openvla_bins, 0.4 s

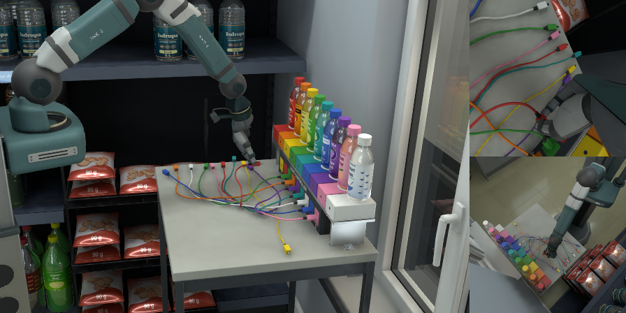R 52 14 1684, 42 90 -11, -13 19 97, 1, tips 15 35 124, 16 58 125, 7 45 63. Base. Camera 752, 1 -92 -39

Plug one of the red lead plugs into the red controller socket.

156 139 153 127 120 126 0 128 128 128 128 128 128 128 128 128 128 128 128
